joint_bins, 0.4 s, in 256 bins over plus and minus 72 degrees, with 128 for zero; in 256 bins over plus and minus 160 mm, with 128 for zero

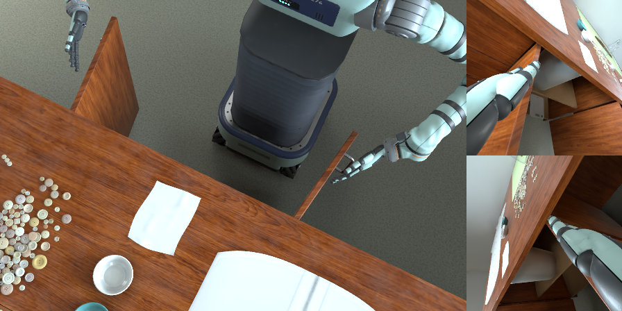R joints -6 92 -32 78 -126 -78 6, 400 -494 814, 29 94 20, 82 -14 -56, 25, tips 47 87 62, 23 121 81, 3 129 86. L joints -18 62 3 121 137 -41 37, 360 255 790, -4 -99 -11, -88 -1 47, 25, tips 46 -87 62, 23 -120 81, 4 -129 85. Torso joints 146. Camera 981 136 2067, -34 -10 -93, -43 90 6

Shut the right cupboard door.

137 118 116 108 112 112 152 79 128 128 128 128 128 128 128 128 128 126 131 121 123 124 128 131 78 128 128 128 128 128 128 128 128 128 128
